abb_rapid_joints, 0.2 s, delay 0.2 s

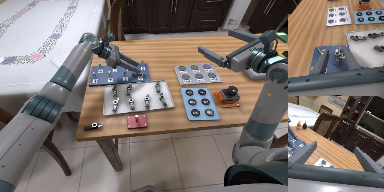R joints 13 28 38 144 -131 86 -15, 543 -448 266, 98 6 -19, 11 -95 28, 128. L joints 62 -1 -44 54 -96 77 -61, 721 -170 68, -10 -78 -61, -99 12 0, 48. Torso joints 636. Camera 129 -25 557, 61 -19 -77, -30 -95 0
T_ROB_R: MoveAbsJ [12.8,27.6,38.2,143.8,-130.9,85.5,-14.9], vmax, fine, tool0;
T_ROB_R: g_MoveTo 128.0;
T_ROB_L: MoveAbsJ [62.2,-0.8,-43.6,53.7,-96.1,77.4,-60.6], vmax, fine, tool0;
T_ROB_L: g_MoveTo 48.2;
Set_torso [636.1];

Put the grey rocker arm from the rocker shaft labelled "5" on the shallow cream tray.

T_ROB_R: MoveAbsJ [12.9,27.6,38.2,143.9,-130.9,85.6,-14.9], vmax, fine, tool0;
T_ROB_L: MoveAbsJ [59.9,-1.7,-44.1,52.5,-97.4,74.8,-62.8], vmax, fine, tool0;
